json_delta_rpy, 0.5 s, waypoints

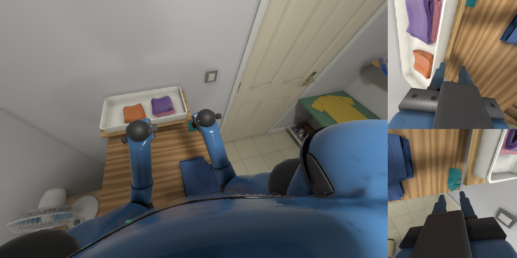R 508 -141 1145, 50 0 -87, 84 26 48, 36. L 506 111 1188, 57 -1 -82, -82 -9 -57, 36. Base. Camera 98 -9 1749, 53 -14 -84, -26 -97 1

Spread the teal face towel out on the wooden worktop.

{"right": {"position": {"x": -0.1, "y": -5.2, "z": -1.3}}, "left": {"position": {"x": 0.1, "y": -5.8, "z": 0.6}, "rotation": {"roll": 0.3, "pitch": 0.0, "yaw": 0.0}}, "base": {"forward": 0.0, "left": -95.9, "turn_left": 0.0}}
